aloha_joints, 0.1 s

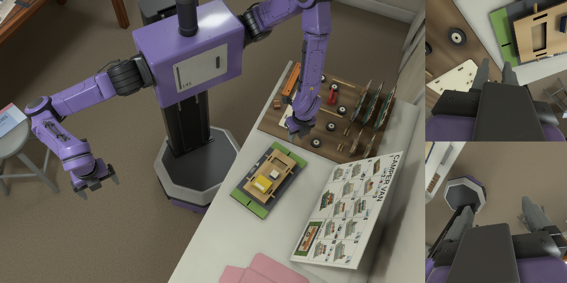R joints 135 108 67 124 -26 -152 82, 330 -460 230, 0 0 -100, 0 -100 0, 94. L joints 150 16 9 124 -27 -36 34, 414 233 102, 1 0 -100, -11 -99 0, 28. Torso joints 740. Base. Camera 900 -333 1298, -45 21 -87, 46 89 -3
[2.615, 0.274, 0.150, 2.172, -0.464, -0.632, 0.593, 0.30, 2.354, 1.894, 1.178, 2.167, -0.450, -2.652, 1.431, 1.00, 0.740, 0.000, 0.000, 0.000]

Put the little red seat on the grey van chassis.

[2.737, 0.447, -0.044, 2.267, -0.631, -0.652, 0.365, 0.30, 2.354, 1.894, 1.178, 2.169, -0.451, -2.652, 1.432, 1.00, 0.740, 0.000, 0.000, 0.000]
